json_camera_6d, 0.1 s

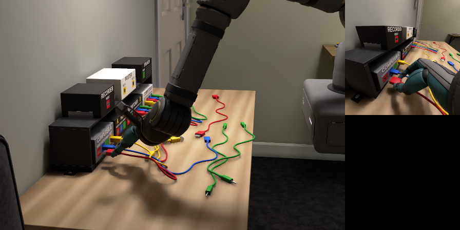R -122 79 1055, -69 63 36, 18 -33 93, 7, tips 14 25 104, 14 52 106, 6 37 53. Base. Camera 1165, -1 -96 -28
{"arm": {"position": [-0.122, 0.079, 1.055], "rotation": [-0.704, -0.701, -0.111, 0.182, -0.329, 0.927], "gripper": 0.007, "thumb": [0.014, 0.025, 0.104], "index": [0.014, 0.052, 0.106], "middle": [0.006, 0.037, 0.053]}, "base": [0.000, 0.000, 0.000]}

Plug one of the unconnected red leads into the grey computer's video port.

{"arm": {"position": [-0.124, 0.078, 1.055], "rotation": [-0.704, -0.701, -0.111, 0.182, -0.329, 0.927], "gripper": 0.000, "thumb": [0.014, 0.034, 0.102], "index": [0.015, 0.042, 0.103], "middle": [0.005, 0.038, 0.053]}, "base": [0.000, 0.000, 0.000]}
